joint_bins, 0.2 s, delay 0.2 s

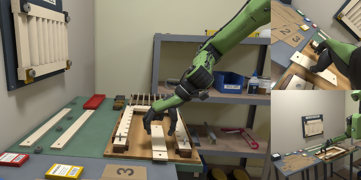R joints -23 45 109 -73 82, 349 -462 67, 2 -8 -100, 52 -85 7, 56, tips 15 12 124, 24 82 125, 6 82 125, -10 40 66. Torso joints 841. Base. Camera 946 -182 364, -82 -53 -23, -55 84 4

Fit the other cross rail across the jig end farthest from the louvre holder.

128 128 128 128 128 149 128 128 128 128 128 128 128 128 128 128 128 128 128 128 128 128
